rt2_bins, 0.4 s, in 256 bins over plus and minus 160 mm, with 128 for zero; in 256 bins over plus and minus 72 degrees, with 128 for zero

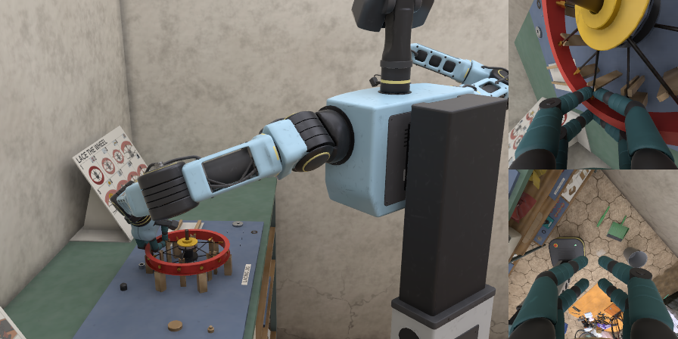R 332 -340 333, 0 0 -100, 0 -100 0, 13, tips 19 -14 131, 19 15 131, -19 15 131, -19 -14 131. L 526 350 85, 44 -48 -76, -44 62 -65, 0, tips 18 7 129, 19 -8 130, -19 -5 129, -19 5 129. Base. Camera -688 904 683, 77 -56 -30, -59 -81 -2

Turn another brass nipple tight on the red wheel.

0 128 128 128 128 128 128 226 128 128 128 128 128 128 128 128 128 128 128 128 128 128 128 131 129 127 254 128 128 128 128 128 128 128 128 128 128 128 128 128 128 128
